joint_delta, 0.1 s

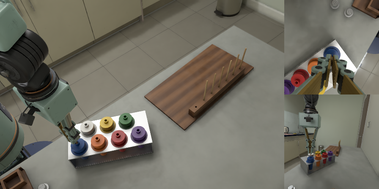R joints 63 27 141 -1 11 -72, 246 -425 967, 0 0 -100, -18 98 0, 4. Torso joints 173. Base. Camera 174 -884 1633, 39 48 -79, 70 -71 -9

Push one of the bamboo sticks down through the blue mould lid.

R500507502499490501496 B500500500
